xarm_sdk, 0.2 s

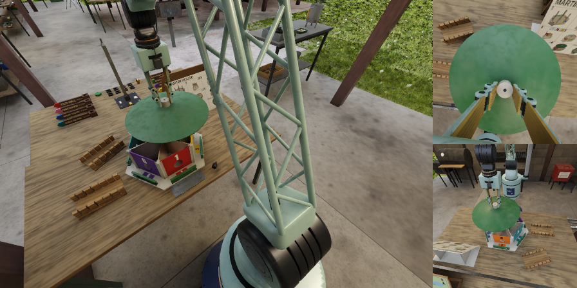R 750 -60 392, 0 -1 -100, 0 -100 1, 43. Base. Camera 43 162 848, 53 -40 -74, -61 -80 0
arm.set_servo_cartesian([750.4, -59.8, 392.3, 179.3, 0.3, 0.1])
arm.set_gripper_position(208)
base.move(0.0, 0.0, 0.0)

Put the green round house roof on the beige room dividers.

arm.set_servo_cartesian([755.9, -21.3, 385.3, 180.0, 0.1, 0.3])
arm.set_gripper_position(161)
base.move(0.0, 0.2, 0.0)
